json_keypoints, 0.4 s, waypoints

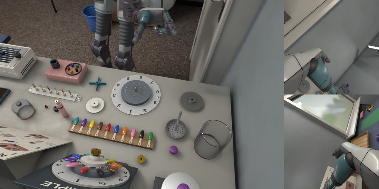R 657 -82 360, 69 73 5, 72 -68 -13, 119, tips 21 -14 152, 30 130 154, 6 130 155. L 350 498 253, 88 47 -7, 44 -86 -27, 83, tips 21 14 152, 22 -125 154, 8 -55 93. Base. Camera 848 753 670, -50 -31 -81, -53 85 0
{"right": {"points": [574.4, -169.1, 353.7, 606.5, -34.9, 368.3, 707.2, -129.1, 350.7], "thumb": [21.2, -13.6, 151.9], "index": [30.0, 129.5, 153.6], "middle": [5.7, 130.2, 154.5]}, "left": {"points": [244.5, 441.6, 261.5, 372.6, 453.8, 238.8, 327.5, 542.4, 266.7], "thumb": [21.4, 13.7, 151.9], "index": [22.0, -125.5, 154.1], "middle": [8.1, -54.5, 93.4]}, "base": [0.0, 0.0, 0.000]}

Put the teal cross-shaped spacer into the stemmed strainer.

{"right": {"points": [574.2, -168.0, 354.0, 606.1, -33.9, 368.5, 706.9, -128.0, 351.2]}, "left": {"points": [244.4, 442.4, 261.3, 372.5, 454.7, 238.6, 327.2, 543.3, 266.4], "thumb": [21.3, 13.5, 151.9], "index": [21.8, -129.5, 152.5], "middle": [8.1, -54.5, 93.2]}, "base": [13.9, -41.5, 0.000]}
